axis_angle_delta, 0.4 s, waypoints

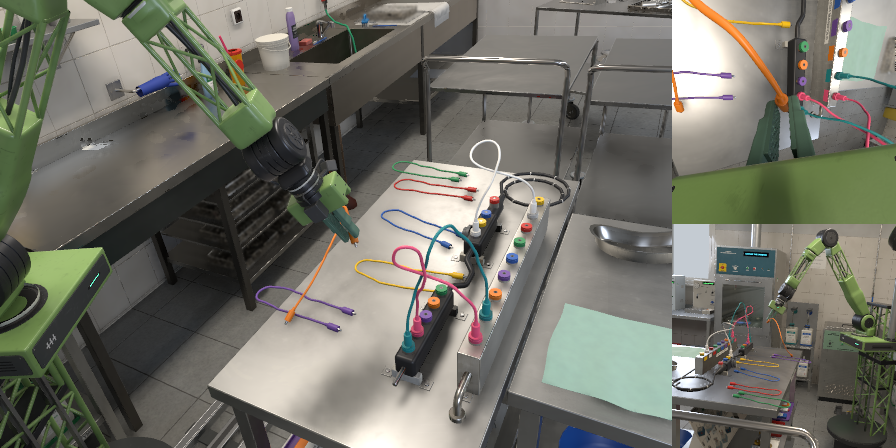R 832 44 246, 50 5 -87, 86 -16 49, 13. Base. Camera 916 -822 829, -11 84 -53, 99 6 -12

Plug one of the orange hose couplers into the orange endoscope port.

position: 7.3 1.5 -3.2; rotation: 0.80 -0.05 -0.60 32.2; gripper: 0.0
base: 0.0 0.0 0.0
